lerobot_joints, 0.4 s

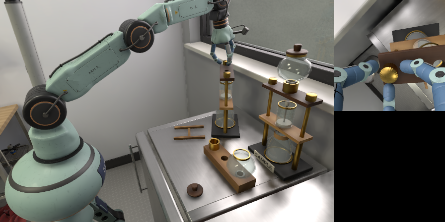R joints -8 54 25 -1 85 169, 712 95 302, 19 3 -98, -93 -32 -19, 36, tips 0 -26 147, 22 13 147, -23 13 146. Torso joints 314. Base. Camera 197 -715 589, 23 85 -48, 94 -32 -11
{"j1.pos": -7.7, "j2.pos": 54.0, "j3.pos": 25.2, "j4.pos": -0.5, "j5.pos": 84.8, "j6.pos": 168.6, "grip.pos": 25, "thumb_x.pos": 0.0, "thumb_y.pos": -26.0, "thumb_z.pos": 147.0, "index_x.pos": 22.2, "index_y.pos": 13.0, "index_z.pos": 147.0, "middle_x.pos": -22.6, "middle_y.pos": 12.7, "middle_z.pos": 146.5, "t1.pos": 314.0, "forward.pos": 0.0, "left.pos": 0.0, "turn_left.pos": 0.0}

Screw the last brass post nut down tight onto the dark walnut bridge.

{"j1.pos": -7.8, "j2.pos": 55.7, "j3.pos": 21.7, "j4.pos": -0.8, "j5.pos": 86.8, "j6.pos": 145.7, "grip.pos": 26, "thumb_x.pos": 0.0, "thumb_y.pos": -25.7, "thumb_z.pos": 146.9, "index_x.pos": 22.5, "index_y.pos": 13.2, "index_z.pos": 147.1, "middle_x.pos": -22.7, "middle_y.pos": 12.9, "middle_z.pos": 146.4, "t1.pos": 314.0, "forward.pos": -0.1, "left.pos": 0.1, "turn_left.pos": 0.0}
